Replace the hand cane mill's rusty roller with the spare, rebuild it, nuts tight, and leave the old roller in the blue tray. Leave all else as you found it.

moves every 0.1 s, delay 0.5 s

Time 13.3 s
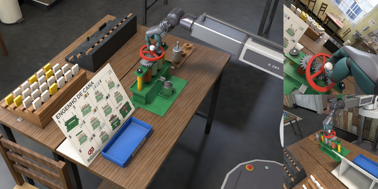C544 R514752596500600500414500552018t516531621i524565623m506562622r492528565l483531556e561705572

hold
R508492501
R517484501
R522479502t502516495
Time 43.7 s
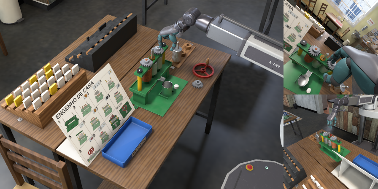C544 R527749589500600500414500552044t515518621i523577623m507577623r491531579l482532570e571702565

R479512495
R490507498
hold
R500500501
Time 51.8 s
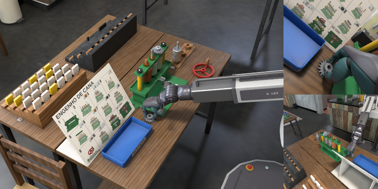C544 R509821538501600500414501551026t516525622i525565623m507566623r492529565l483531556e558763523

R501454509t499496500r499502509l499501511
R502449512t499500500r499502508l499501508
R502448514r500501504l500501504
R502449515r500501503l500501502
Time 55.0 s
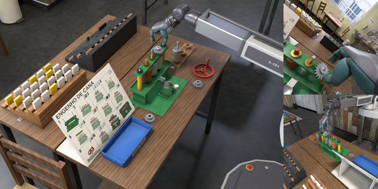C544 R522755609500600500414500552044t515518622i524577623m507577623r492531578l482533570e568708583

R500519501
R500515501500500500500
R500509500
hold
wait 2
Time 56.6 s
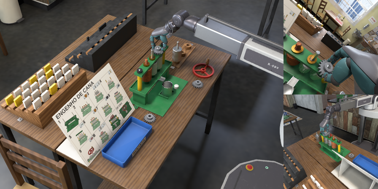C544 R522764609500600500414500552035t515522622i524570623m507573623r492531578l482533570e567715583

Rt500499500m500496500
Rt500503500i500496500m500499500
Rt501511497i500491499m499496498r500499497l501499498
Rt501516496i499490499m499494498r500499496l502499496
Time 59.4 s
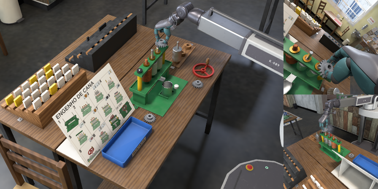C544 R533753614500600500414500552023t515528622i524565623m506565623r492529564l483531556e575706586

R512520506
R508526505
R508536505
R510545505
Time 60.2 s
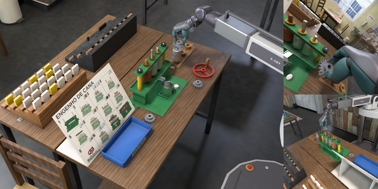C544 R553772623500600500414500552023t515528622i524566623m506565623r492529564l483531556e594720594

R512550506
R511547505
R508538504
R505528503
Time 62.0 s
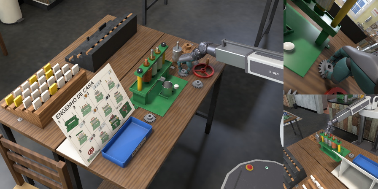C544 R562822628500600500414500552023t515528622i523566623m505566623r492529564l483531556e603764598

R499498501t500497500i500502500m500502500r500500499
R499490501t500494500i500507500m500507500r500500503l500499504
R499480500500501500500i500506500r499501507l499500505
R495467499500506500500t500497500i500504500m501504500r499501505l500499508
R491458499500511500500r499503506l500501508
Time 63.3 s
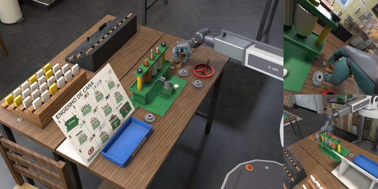C544 R554790627500600500437500577039t515520622i524574623m506574623r492531575l482532567e594739591

R479473497500524500500
R479480498500525499500
R480487498500525499500
R480492498500524500500
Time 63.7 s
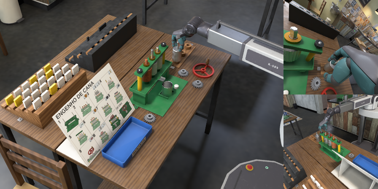C544 R547770626500600500466500594039t515520622i524574623m506574623r491532578l482532570e581722586

R480495498500523500500
R482496498500521500500
R487497499500516500500
R491499500500511499500
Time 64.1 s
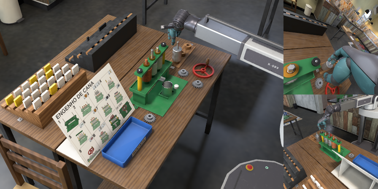C544 R539763625500600500499500600039t515520622i524574623m506574623r491532578l482532570e563714583

R495500500500506499500
hold
hold
hold
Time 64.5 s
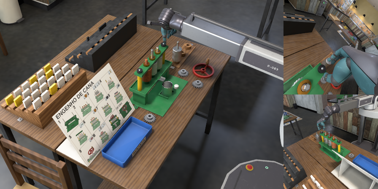C544 R532761624500600500530500595039t515520622i524574623m506574623r491532578l482532570e548712583

hold
R500510500499500501500
R500519500
R500519500
R500515500
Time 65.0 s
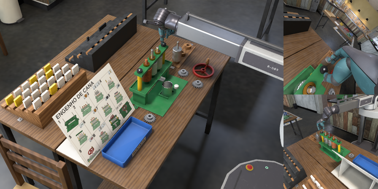C544 R530761624500600500535500594039t515520622i524574623m506574623r491532578l482532570e545712583

R500509500
hold
hold
hold
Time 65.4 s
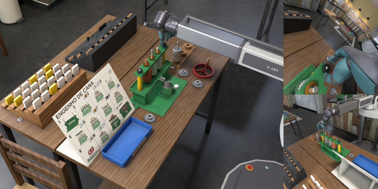C544 R530767623500600499535501594039t515520622i524574623m506574623r491532578l482532570e546717583

hold
Rt500503500i500495500m500496500
Rt500505500i500494500m500495500
Ri500493500m500495500
Rt500504500i500493500m500495500
Rt500503501i500494500m500495500
Rt500504500i500498500m500495500
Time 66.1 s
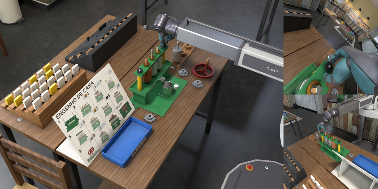C544 R530769623500600499535501594038t515521622i524573623m506573623r491532578l482532570e546719583

Rt500504500m500495500
Rt500501500i499498500m500499500
Rt501511497i499491499m500495498r500499498l501500499
Rt502519494i498487497m499491496r500499496l501499496
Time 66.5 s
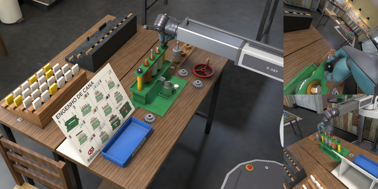C544 R530769623500600499535501594025t515526622i524566623m506566623r491532578l482532570e546719583

Rt502520493i498487497m499490496l502499496
Rt502521493i498486497m499490496r500499496l502499496
Rm500490496r500499496l502500496
Rr500499496l501499496
Rt503522492i498486497m500489496r500499496l501499496
R500500500500496500500t504526490i497484496m499487495r500499496l500499496
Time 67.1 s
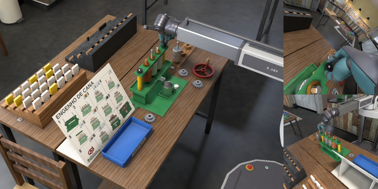C544 R530769623500600499535501594021t514528622i524565623m506564623r492531575l483531566e546719583

R500500500500491500500t504528488m499487494r500499496
R500500500500484500500r500499496
R500500500500475500500r500499496l500501498
R501500500500464501500t503527489r500500496
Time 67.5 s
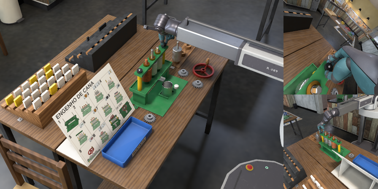C544 R530769623500600499535501594021t514528622i525564623m506563623r492530571l484530562e546719583

R501500500500453501500
R501500501501459501500
R501500501501480501500r500500497
R501500500
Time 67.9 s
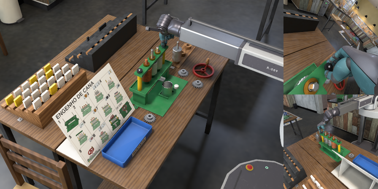C544 R530769623500600499504501600020t515529622i524564623m505563623r492528567l483530558e552719582

hold
hold
R501500500500486500500
R501500500499471500500
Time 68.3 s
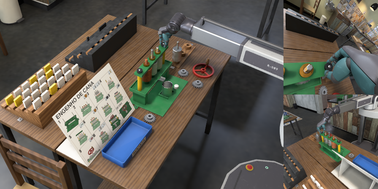C544 R530769624500600500460500592020t515528622i524564623m505563622r492529565l483531557e565720585

R501501501499459500500
R501501501500453500500
R501500501501469501500
R501500501500489501500
hold
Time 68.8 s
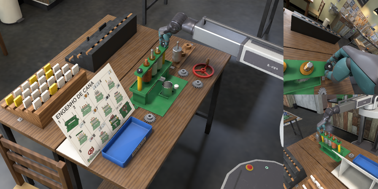C544 R530769624500600500447500585020t515529622i524564623m505563622r492528564l483531557e569719588

Rt501527489i497483495
hold
hold
Rt500514496i498491498m500494498r500500499
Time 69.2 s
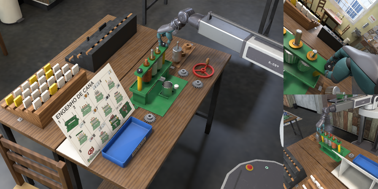C544 R530769624499600500412500548020t515529622i524564623m505563622r492528564l483531557e575720597

Rt501500500i500499500m500499500r500500501l500500501
R501499501t500499500i500501500m500501500r499500500l500500499
Rt500499500r500500499l501500500
Rt500499500m500500499r500500499l501500500
R500500499i499500500m500501500
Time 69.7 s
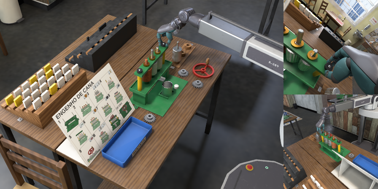C544 R530769624499600499412500548021t515528622i524565623m505563623r492528564l483531557e575720597

R497500494t500496500i500504500m500504500
R493499489i500504499
R487499490t500497500m500503499
R486500498i500501500
R500500519t500501500m501500500r499501504l499501504
R517500535r499501506l500500505
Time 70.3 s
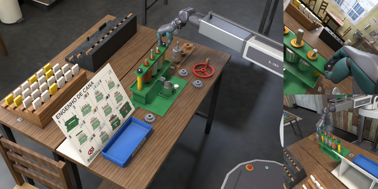C544 R530769623499600499412500548027t515526622i524568624m505567623r492528564l483531556e575719596

R526500524t495504499i499499500l500500509
R522501500t494509498l500500507
R503500474t499503499r500501503l500501505
R484499462t500501500r500501503l500502504
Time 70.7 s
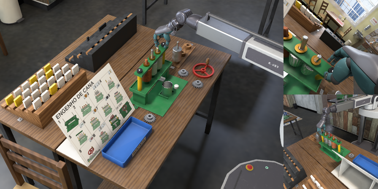C544 R526769621500600499412500548032t516523622i524571623m505570622r492528565l483531556e572719597

R475500476i501493499r500501503l500501502
R478500500i500495499r500501503l500501502
R496500527i500499499l500500502
R516500539r500500502
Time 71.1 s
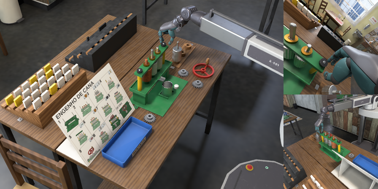C544 R534769626499600500412500548031t514525622i523572623m506569623r491530572l482531564e578719597

R526500525i500501500l500500503
R522500500t493509499l500500502
R503500474t499503500
R483500462t500501500
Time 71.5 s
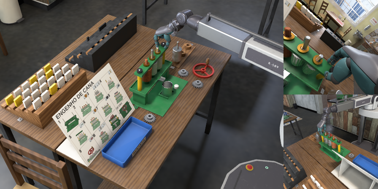C544 R526768621500600500412500548029t515525622i524569623m506570623r492531576l482532567e572719597

R475500475i501492500
R478500499
R496500527i500499500l501501501
R516500540
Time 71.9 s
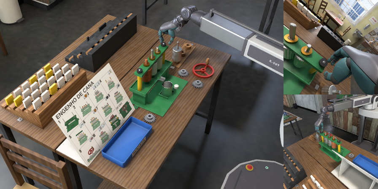C544 R534768625499600500412499548032t514526622i523576623m506569623r492531578l481532570e578719597

R526500525
R522501501t492509498l500500501
R503500474t498503499
R484499462
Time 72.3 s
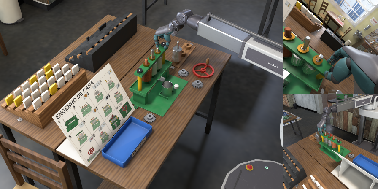C544 R526768621500600500412500548029t515526622i524569623m506570623r492531578l481532570e572719597

R475500475t501499500i501493500
R478501499i500495500
R496500526i500499500
R516500539
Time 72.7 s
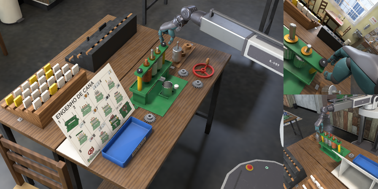C544 R534768625499600500412499548032t514526622i523576623m506569623r492531578l482532570e578719597

R525500525t495503500
R522500501t493509499
R504500474t498503500
R484499462
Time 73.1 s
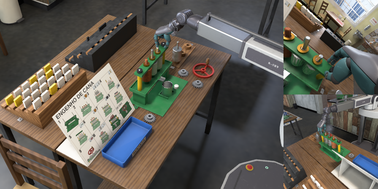C544 R526768623500600499412500548032t520523622i524569623m506570623r492531578l482532570e572719597

R474500475t501499500
R477500499i500495500
R496500526i500499500
R517500539
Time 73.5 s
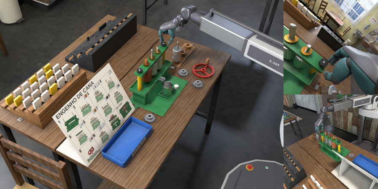C544 R535768627499600500412500548030t514526622i523572623m506569623r492531578l482532570e578719597

R526500525t494503499
R522501500t493509499
R503500474t498503500
R485499461t500501500
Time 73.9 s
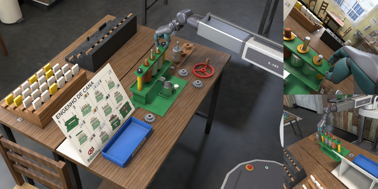C544 R526768621500600500412500548029t515525622i524569623m506570623r492531578l482532570e572719597

R485500469t501499500i501492499
hold
Ri500499500m501492498
Rm500493498
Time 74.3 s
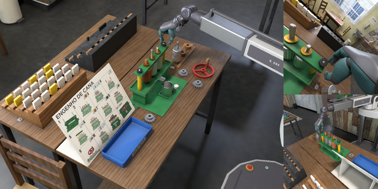C544 R535768627499600500412500548030t514526622i523572623m506569623r492531578l482532570e578719597

R498500501
R489500506m499493498
R484500514
R497500529m500499500
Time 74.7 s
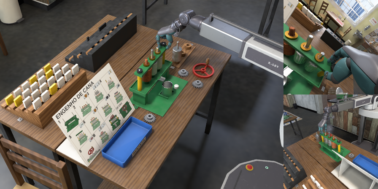C544 R530768617499600500412500548031t515526622i524569623m506573624r492531578l482532570e575719591

R516500538m500503501
R526500524
R522500500t492509498
R503500474t498503500
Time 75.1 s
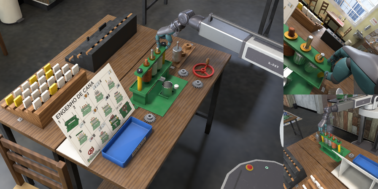C544 R526768620500600499412500548028t515525622i524569623m506566622r492531578l482532570e571719594

R484499462t500501500
R475500475
R477500499i500495499
R496500526i500499500
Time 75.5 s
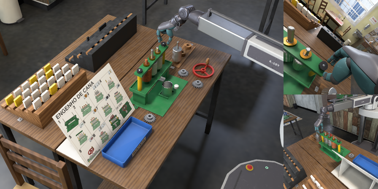C544 R534768628499600499412500548030t515525622i524569623m506569623r492531578l482532570e579719601

R516500539
R526500525
R522501501t492509498
R504500474t498503499
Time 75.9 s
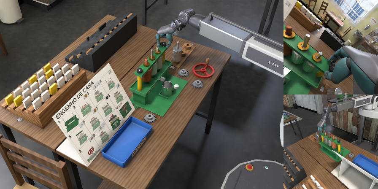C544 R526768619500600500412500548029t515526622i524569623m506570623r492531578l482532570e571719594

R484499462t500501500
R474500475
R477500499t501499500i500495499
R496500526
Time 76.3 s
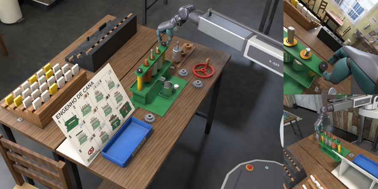C544 R534768628499600499412500548030t515525622i524569623m506570623r492531578l482532570e579719601

R517500539i499500500
R526500525i500501500
R522501500t492509499
R503500474t498503500
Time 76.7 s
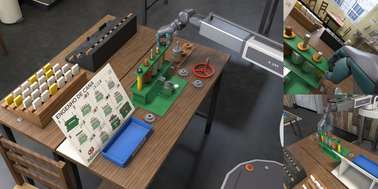C544 R526768620500600500412500548029t515526622i524569623m506570623r492531578l482532570e571718594

R484499462t500501500
R475500475i500492500
R478500500
R496500527i500499500
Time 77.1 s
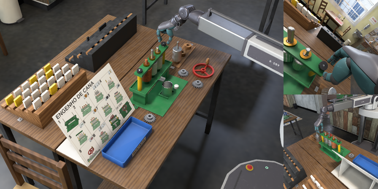C544 R534768628499600499412500548030t515525622i524569623m506570623r492531578l482532570e579718601

R516500539
R525500524
R521501499t497507499
R503500473t499502500
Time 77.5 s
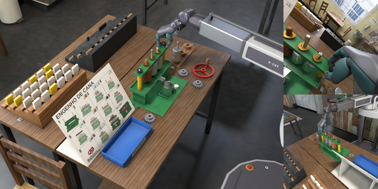C544 R527767619499600500412500548029t515526622i524570623m506571623r492531578l482532570e572718594

R484500462
R475501476
R478501501i500496500
R496500527i500499500
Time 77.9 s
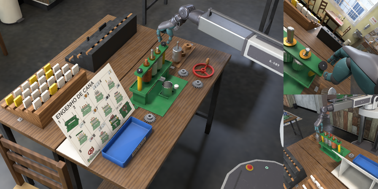C544 R534767628499600499412500548029t515525622i524569623m506570623r492531578l482532570e579718601

R516500539
R525500524
R522501499
R503500473
